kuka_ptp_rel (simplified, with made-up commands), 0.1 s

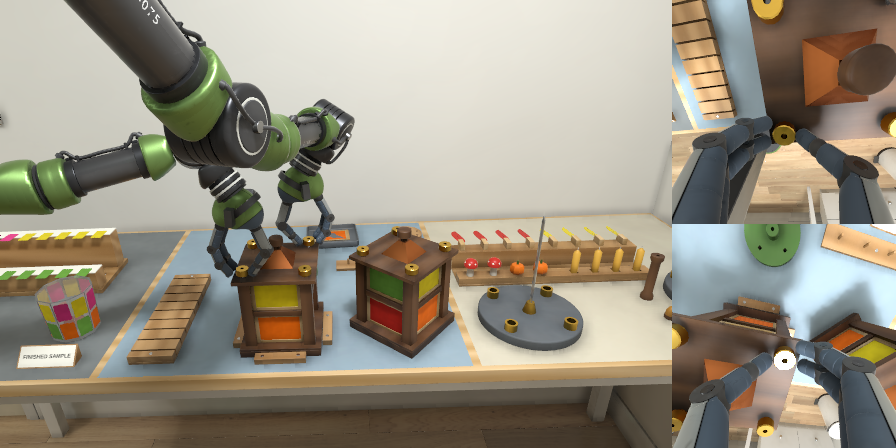R joints -18 34 49 28 -107 52, 586 -16 194, 5 -3 -100, 85 -53 6, 26, tips 0 -21 145, 12 21 146, -12 22 147. L joints -29 -3 102 21 -68 144, 423 -2 193, -3 6 -100, 46 -88 -7, 25, tips 0 21 145, 12 -21 146, -12 -21 146. Torso joints 844. Base. Camera -33 -633 624, 69 60 -42, 64 -77 -4

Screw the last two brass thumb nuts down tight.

R: PTP_REL {A1 -0.07, A2 0.08, A3 -0.24, A4 -0.08, A5 0.07, A6 -0.26}
R: GRIP(27.9)
R: SET_thumb({thumb_x 0.0, thumb_y -1.3, thumb_z 0.2})
L: PTP_REL {A1 0.04, A2 0.06, A3 -0.03, A4 0.01, A5 -0.04, A6 -0.03}
L: GRIP(25.9)
